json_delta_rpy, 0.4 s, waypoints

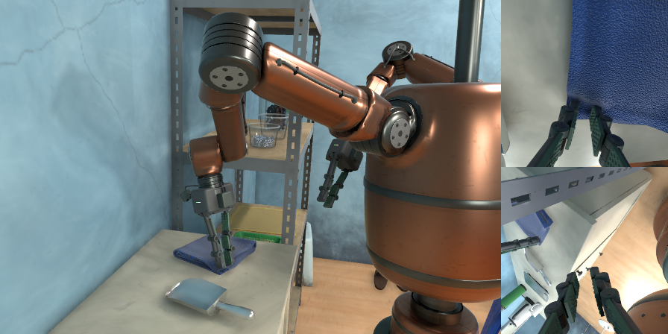R 271 165 944, -24 65 -72, -8 -76 -65, 20. L 282 488 833, -27 -7 -96, 26 -97 0, 19. Camera -505 947 1296, 81 -54 -24, -55 -84 4

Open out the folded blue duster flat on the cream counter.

{"right": {"position": {"x": 0.7, "y": -0.1, "z": 0.0}, "rotation": {"roll": 0.0, "pitch": -0.1, "yaw": 0.1}}, "left": {"position": {"x": -0.5, "y": 0.2, "z": 1.6}}}
